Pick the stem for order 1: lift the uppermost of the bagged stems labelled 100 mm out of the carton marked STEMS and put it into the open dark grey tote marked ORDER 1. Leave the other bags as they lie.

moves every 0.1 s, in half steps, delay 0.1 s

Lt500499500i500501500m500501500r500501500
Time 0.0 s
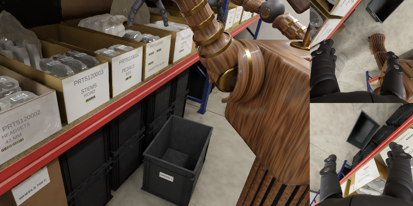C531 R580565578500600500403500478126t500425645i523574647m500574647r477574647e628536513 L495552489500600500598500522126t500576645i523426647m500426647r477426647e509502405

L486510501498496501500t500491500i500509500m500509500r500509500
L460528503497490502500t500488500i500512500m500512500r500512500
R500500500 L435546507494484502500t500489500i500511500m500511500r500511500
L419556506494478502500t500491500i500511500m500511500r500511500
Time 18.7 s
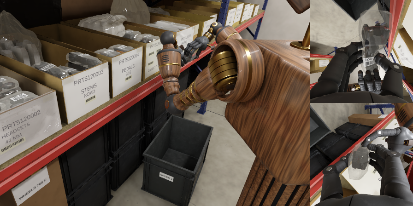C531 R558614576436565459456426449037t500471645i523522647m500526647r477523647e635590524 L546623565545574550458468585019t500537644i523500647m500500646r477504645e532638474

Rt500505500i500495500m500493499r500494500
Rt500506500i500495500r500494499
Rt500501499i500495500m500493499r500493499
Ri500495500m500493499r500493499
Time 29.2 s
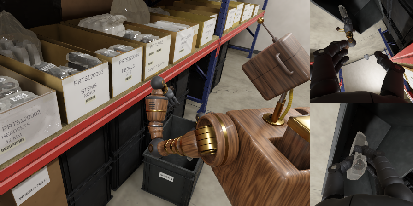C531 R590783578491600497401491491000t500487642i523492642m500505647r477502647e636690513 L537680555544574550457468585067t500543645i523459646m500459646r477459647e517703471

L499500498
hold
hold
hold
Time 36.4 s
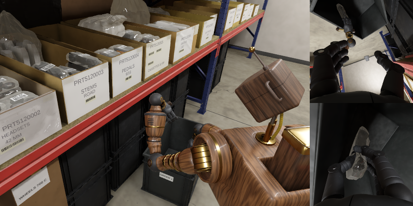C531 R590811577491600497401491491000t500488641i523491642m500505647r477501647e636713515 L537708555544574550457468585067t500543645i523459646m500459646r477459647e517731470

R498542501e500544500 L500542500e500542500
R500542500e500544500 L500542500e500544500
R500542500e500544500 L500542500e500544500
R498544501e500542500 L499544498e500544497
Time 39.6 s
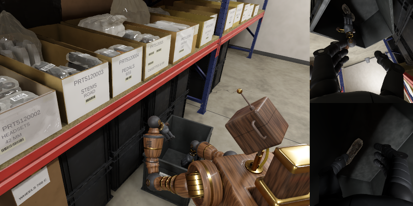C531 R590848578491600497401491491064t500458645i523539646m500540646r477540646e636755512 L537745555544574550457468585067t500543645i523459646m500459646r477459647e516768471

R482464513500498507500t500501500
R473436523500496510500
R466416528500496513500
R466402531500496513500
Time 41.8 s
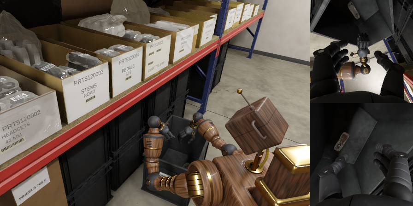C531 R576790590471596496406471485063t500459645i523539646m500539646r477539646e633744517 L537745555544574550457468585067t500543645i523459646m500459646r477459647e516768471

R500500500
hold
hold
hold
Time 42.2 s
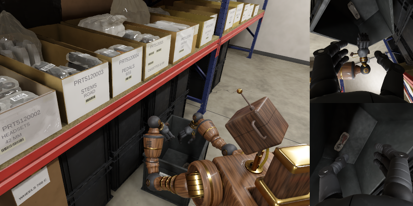C531 R576790590471596496406471485063t500459645i523539646m500539646r477539646e633744517 L537745555544574550457468585067t500543645i523459646m500459646r477459647e516768471

hold
hold
hold
hold
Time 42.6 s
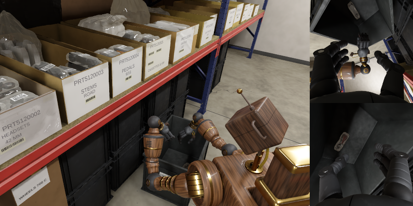C531 R576790590471596496406471485063t500459645i523539646m500539646r477539646e633744517 L537745555544574550457468585067t500543645i523459646m500459646r477459647e516768471

done
